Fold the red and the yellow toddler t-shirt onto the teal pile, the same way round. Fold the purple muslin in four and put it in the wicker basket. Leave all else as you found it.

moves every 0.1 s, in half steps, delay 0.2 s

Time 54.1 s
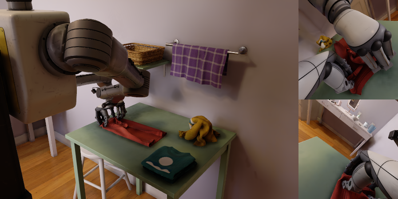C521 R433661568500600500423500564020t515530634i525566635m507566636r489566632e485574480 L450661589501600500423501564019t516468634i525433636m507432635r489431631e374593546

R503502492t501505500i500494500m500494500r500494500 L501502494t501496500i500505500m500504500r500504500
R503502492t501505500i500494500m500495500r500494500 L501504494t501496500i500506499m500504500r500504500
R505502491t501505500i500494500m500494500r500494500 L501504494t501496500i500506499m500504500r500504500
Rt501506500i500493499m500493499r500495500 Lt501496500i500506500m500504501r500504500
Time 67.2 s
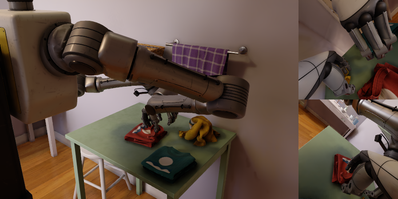C521 R501636509511599513442496581042t514522634i524580635m507580635r489580631e550561408 L518640535511598513423500564042t514479634i525420636m506421635r489420631e409592535

hold
hold
R494498497500508502500t500499500i500501500m500501500r500501500 L492500503502500500500i500499500m500499500r500499500
R489496495498516504500 L489502505
R483496494496526504500r500501500 L483504508504502498500
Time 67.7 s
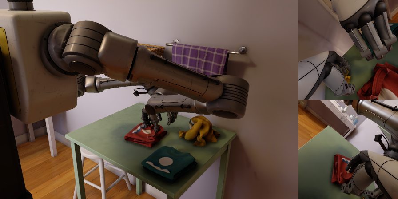C521 R501636509511599513442496581042t514522634i524580635m507580635r489580631e550561409 L518640535511598513423500564042t514479634i525420636m506421635r489420631e408592535

R481494494496532504500t500499500 L479506510504502496500
R477494494497536506500 L477508513504502496500
R477496496497536506500 L477506515504502498500
R480496498497536506500 L477506515504502498500
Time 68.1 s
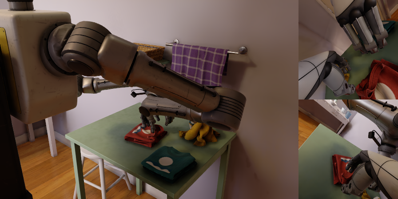C521 R498635508509599509460495591044t514521634i525580635m507581635r489581631e547568406 L515641538513598516423500564043t514479634i525420636m506420635r489419631e405593536

R480496500497536506500 L477506515504502498500
R480498502497536506500e473542511 L477506515504502498500
R480498502497536506500e471538515 L479506512504500498500
R478498504497536506500e470538519 L479506512504500498500
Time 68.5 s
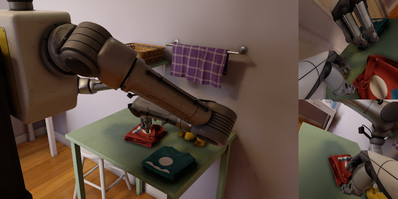C521 R494635507505600505483496598044t514521634i525580635m507581635r489581631e541579404 L511643541515597518424500565043t514479634i525420636m506420635r489419631e400594537

R481498508496536504500 L477506515504502498500
R483500510496536504500 L477506515504502498500
R483500512498536502500 L479504512502504498500
R481500512500536500500 L479504512502504500500
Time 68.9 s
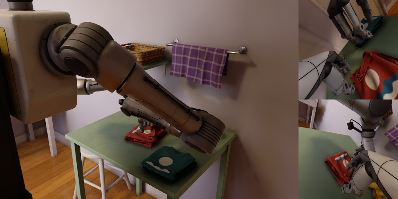C521 R490635508501600501514499599044t514521634i525581635m507581635r489581631e535587408 L506644544517596521425499566043t514479634i525420636m506420635r489419631e395596538

R479502514500536498500 L479504514502504502500
R478504517500536498500 L481504512500504502500
R476506519500538500500 L481504514500504500500
R476508519500538498500e448530544 L479504514500504500500
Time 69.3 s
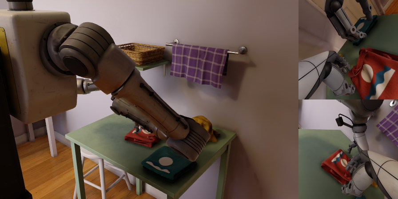C521 R486635512500600500540500592044t514521634i524581635m507581635r489581631e526596413 L502646547518596522427498568043t514479634i525420636m506420635r489419631e392595540

R476506519500536498500 L479504512500504502500
R478506519500536498500 L481504512502504502500
R478508519500536500500 L481504512502504502500
R478510519500536500500 L481502512500504502500
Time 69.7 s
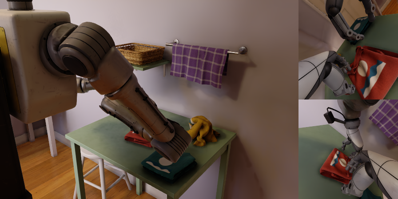C521 R482637516500600500564500577044t514521634i524581635m507581635r489581631e515603422 L499647550518596521429498571043t514479634i525420636m506420635r489419631e389594541

R480510518500536498500 L483502512500504500500
R482510516500536498500e448512542 L485502512500506500500
R482510518500536498500 L483504512500506502500
R484512522500536500500 L483504512498506504500
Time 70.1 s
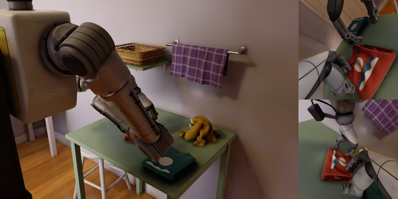C521 R478639520500600500580500560044t514521634i524581635m507581635r489581631e502608430 L495648553518596521431497572043t514479634i525420636m506420635r489419631e386594543

R485516524500538500500 L483504512498506504500
R488518523500538500500 L485504512498506504500
R489520525500536498500e450494542 L485504512498508504500
R493522527502536498500e465484546 L485504514498508504500
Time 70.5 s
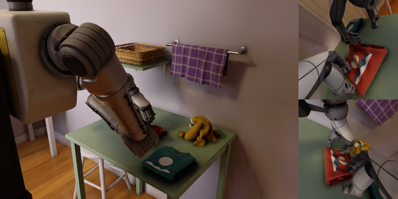C521 R474642525500600500595500532044t514521634i524581635m507581635r489581631e490610438 L491649556517597519435496576043t514479634i525420636m506420635r489419631e385592545

R495522529502536500500e475478549 L487504511498506504500
R497520525500532500500e483476546 L491502509498506504500
R498516518500526500500e488476542 L493502507498506504500
R500512514500520500500e493480531 L494500503
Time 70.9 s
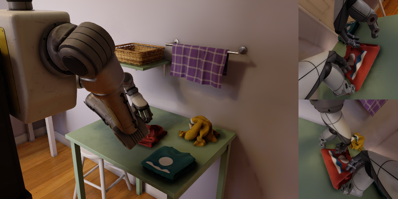C521 R473648532500600500600500506044t514521634i524581635m507581635r489581631e481608448 L488651559515597517439495579043t514479634i525420636m506420635r489419631e386590547

R501508510502514500500e497484525 L496500500500502502500
hold
R500498500500502500500
R500498498 L500498496
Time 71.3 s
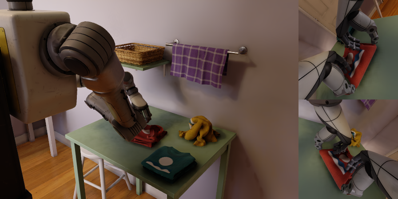C521 R473650535501600500600499492044t514521634i524581635m507581635r489581631e479604454 L487651561514598516441495581043t514479634i525420636m506420635r489419631e386589548

hold
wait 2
R502498496 L502498496
R504496496
hold
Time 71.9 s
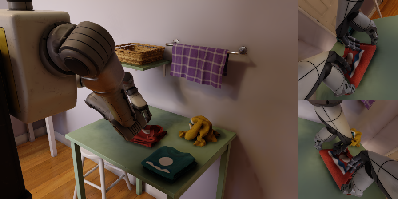C521 R473650535500600499600499492044t514521634i524581635m507581635r489581631e479604455 L487651560514598516441495581043t514479634i525420636m506420635r489419631e386589548

R502498498
hold
hold
R498506502 L500504500498500502500
R498516504e505490511 L498514502494500505500
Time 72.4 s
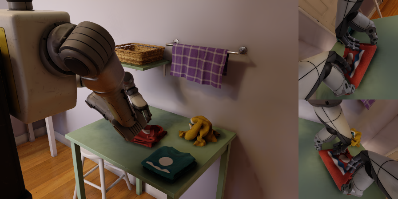C521 R473650535500600499600500492044t514521634i524581635m507581635r489581631e479604455 L487651560514598516441495581043t514479634i525420636m506420635r489419631e387589548

R499528506e512486515 L496524502491500507500
R498534504e513486513 L498530502489500509500
R500532502e509490511 L500528502487500511500
R500526498e507492507 L500522502485500514500
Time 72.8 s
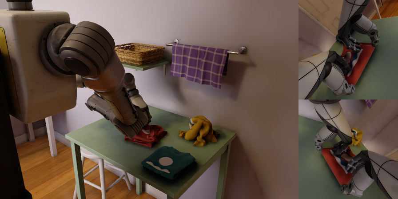C521 R473654536501600499600499492044t514521634i524581635m507581635r489581631e480602456 L487655561511599512442496581043t514479634i525420636m506420635r489419631e389588547

R502518496e507492505 L502516500487500511500
R500512496e507492505 L502512498491500507500
R500510498 L500508496496500504500
R500508498500500502500 L498506498m500498501
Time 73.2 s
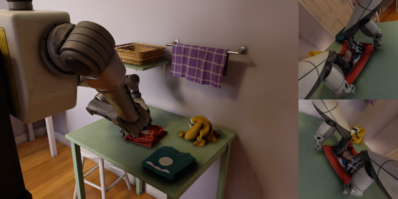C521 R473660536501600500600499492043t514521634i524580635m507580635r489581631e481600458 L487660561502600501442500581042t514479634i525420635m506420635r489419631e399586546

Ri501501501
Rm500501501 Li500498500
hold
Rt500502500i500499500m500499501r500498500 Lt501497500i500502501m500501501r500502500
R502508496t501505500i500495500m500496501r500495500e508496501 L500506496t501494500i500504501m500504501r500505500
Rr500495500e512494503 Lt501494500i500504500m500505500
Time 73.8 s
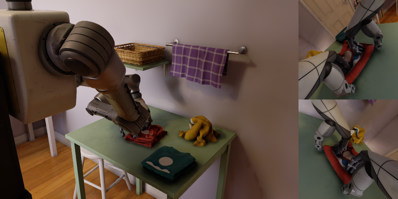C521 R473660537502600500600498492043t514521634i525580635m506580635r489581631e482600459 L487660561501600500442501581042t514479634i524420635m506420635r489419631e401585546

R502506496t501504500i500495500m500496500r500495500 L500508498t501495500i500506500m500505500r500505500
R500506496t501503500i500495500m500496500r500495500e512494503 L500508498t501495500i500506500m500505500r500504500
R500508496t500503500i500495500m500496501r500495500e515490504 Lt501495500m500505500r500504500
Rt501503500i500495500r500495500e513490505 L498508498t501495500i500507500m500505500r500504500
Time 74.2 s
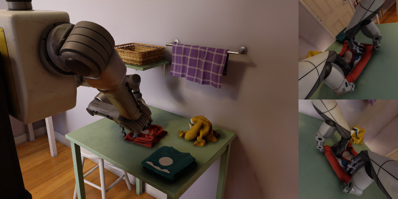C521 R473660536502600500600498492035t514526634i525576635m507577635r489575631e484599459 L487660561501600499442501581032t515473634i525424636m506424635r489424631e401585545

R500506496t501503500i500495500m500496501r500495500 L498508500t501496500i500507500m500505500r500504500
Rt501504500i500494500m500496500r500495500e508494503 L498508500t501495500i500507499m500505500r500504500
R500508496i500494500m500495500r500495500 L498508500t501495500i500501499m500505500r500504500
Rt501504500i500493499m500496500r500495500 Lt501495500i500500499m500505500r500504500
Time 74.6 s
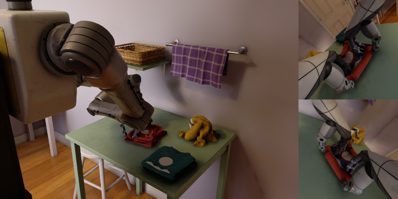C521 R474660536502600500600498492028t515529634i525572636m507573635r489569631e486597460 L488660560501600499442501582022t516467634i525428636m506429635r489429631e402585545

R498508496t501504500i500493499m500496500r500495500 L498508500t501495500m500505500r500504500
R498508496i499496499m500496500r500495500 L498506498t501495500m500501500r500504500
Rt501504500i499499500m500496501r500495500 L500506498t501494499r500504500
R497508494t501504500r500495500 Lt501494499r500504500
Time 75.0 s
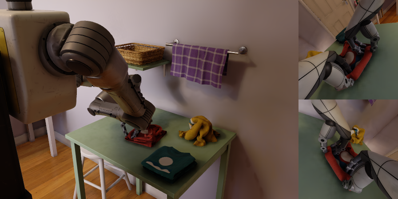C521 R474660536501600500600499492019t516533634i526567636m507568635r489563631e488596461 L488660560501600499442501582015t516462635i525430635m507433636r489434631e402585545

R499508494t501505500m499496500r500494500 Lt501495500r500505500
Rt501505500m499500500r500494500 L500506500r500505500
Rt501505500r500495500 Lt501495500r500505500
Rt501506500m500501500 Lt501493500r500505500
